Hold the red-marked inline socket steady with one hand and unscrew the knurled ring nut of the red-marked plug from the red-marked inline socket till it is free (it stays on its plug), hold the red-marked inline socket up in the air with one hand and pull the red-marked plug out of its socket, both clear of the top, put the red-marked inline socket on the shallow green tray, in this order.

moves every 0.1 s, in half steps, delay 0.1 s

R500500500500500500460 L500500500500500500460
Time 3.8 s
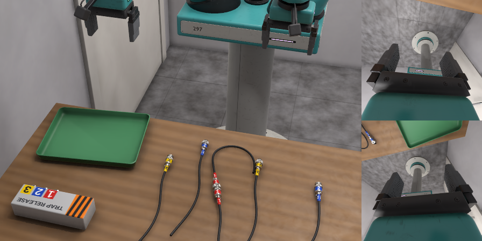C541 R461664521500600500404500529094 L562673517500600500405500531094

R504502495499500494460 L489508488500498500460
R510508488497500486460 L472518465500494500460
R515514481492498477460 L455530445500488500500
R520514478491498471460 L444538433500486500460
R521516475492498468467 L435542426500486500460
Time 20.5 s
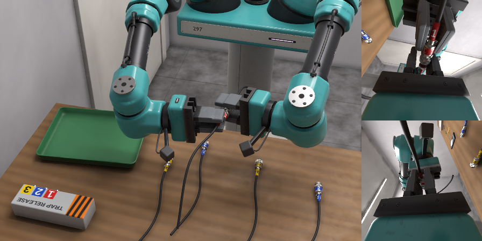C541 R523688469597492479508600496014 L522689484412509546492400504023

L516484492
L495484503
L475494513
L463500520
L459500522
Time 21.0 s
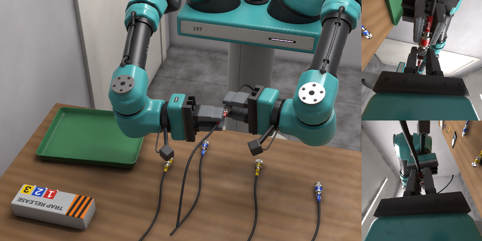C541 R523687470597491480509600497014 L522686484412509546492400504023

L470506516
L486518508
L507520496
L526508486
L539500479
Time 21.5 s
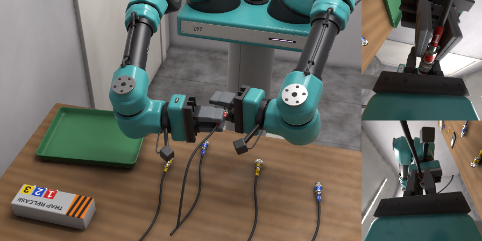C541 R523688469597492479508600496014 L518689486412509546492400504023

L543500479
L534496484
L516484492
L495482503
L475492513
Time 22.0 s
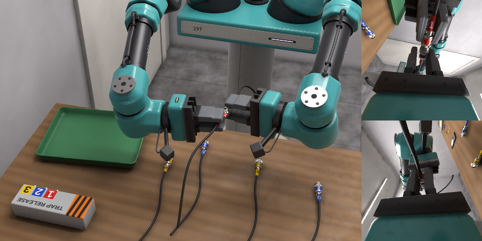C541 R523687469597491479508600496014 L525686482412509546492400504023

L463500520
L459502522
L468508517
L488518507
L507518496
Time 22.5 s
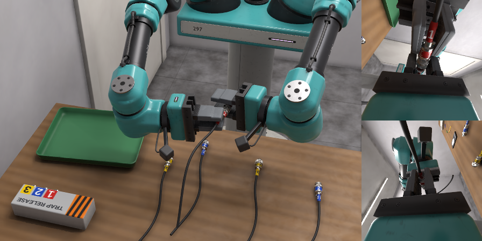C541 R523687469597491480508600496014 L517688487412509546492400504022

L526508486
L540502481
L543500479
L534494484
L516484492
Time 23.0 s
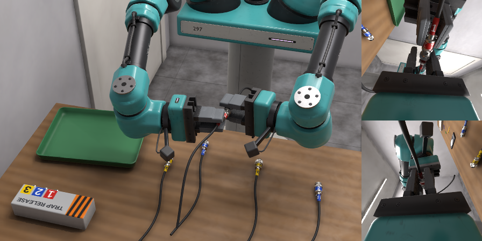C541 R523688469597492479508600496014 L524688483412509546492400504023

L495482503
L475490513
L463500520
L458502523
L470508516
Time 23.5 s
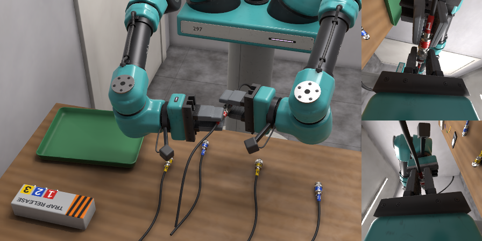C541 R523687469597491480509600497014 L520687485412509546492400504023

L486518508
L514518492
L549506474
L557500472
L533500485
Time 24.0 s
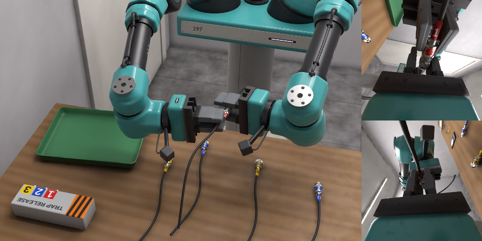C541 R523688469597491479508600496015 L523689484411509546492400504023

hold
hold
hold
L502502499
hold
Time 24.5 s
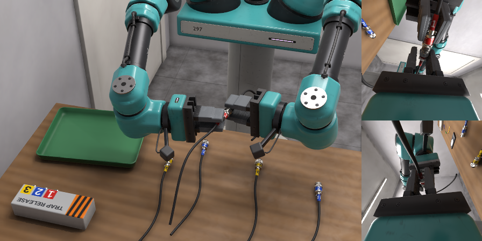C541 R523687469597491479508600496014 L525689483412508546492400504023

hold
L502496499
L502492499500500500477
L502492499
hold
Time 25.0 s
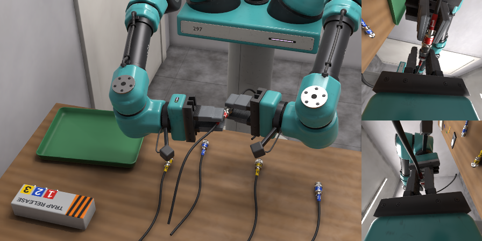C541 R523687469597491479508600496014 L525688483412508546493400504019

hold
L502500499501500502500
L502498499508500514500
L501498502512500527500
L501498502515500533500
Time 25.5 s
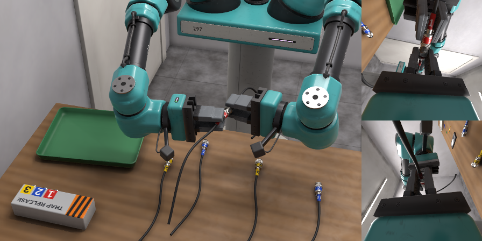C541 R523687469597491479508600497014 L526687483411501546499400500018

L500498500516500530500
L500500500510500519500
hold
hold
hold
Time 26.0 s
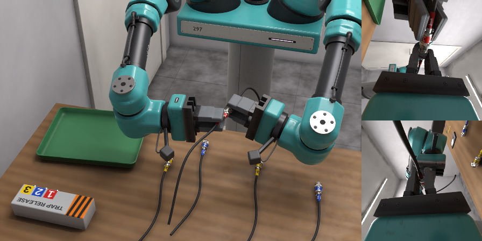C541 R523687469597491479508600497014 L526687483413481545517402491017

hold
L500500500500500500510
L500500500500500500506
hold
L501500502496496493500
